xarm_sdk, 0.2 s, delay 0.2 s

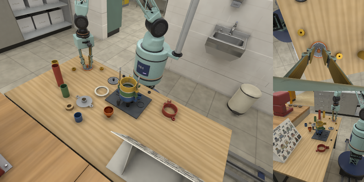R 447 -337 33, 0 1 -100, 92 -39 -1, 36. Base. Camera 1131 468 774, -64 -32 -70, -54 84 11
arm.set_servo_cartesian([447.3, -336.9, 32.7, -179.7, -0.2, 67.3])
arm.set_gripper_position(175)
base.move(0.0, 0.0, 0.0)

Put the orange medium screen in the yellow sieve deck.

arm.set_gripper_position(29)
base.move(0.0, -0.1, 0.0)
